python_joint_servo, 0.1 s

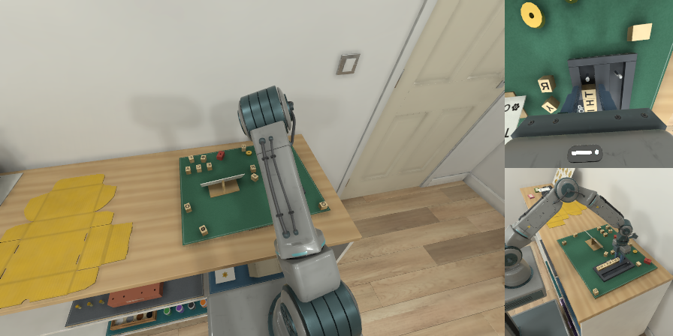R joints -8 51 -25 86 24 50 -30, 633 -82 42, -3 -1 -100, 8 -100 0, 36. Torso joints 506. Base. Camera 2 134 718, 68 -14 -72, -20 -98 0
arm.servo_j([-0.144, 0.887, -0.437, 1.504, 0.428, 0.876, -0.515])
arm.gripper.move(0.036)
torso.move(0.506)
base.move(0.000, 0.000, 0.000)

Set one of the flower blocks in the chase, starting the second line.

arm.servo_j([-0.146, 0.882, -0.439, 1.503, 0.426, 0.881, -0.513])
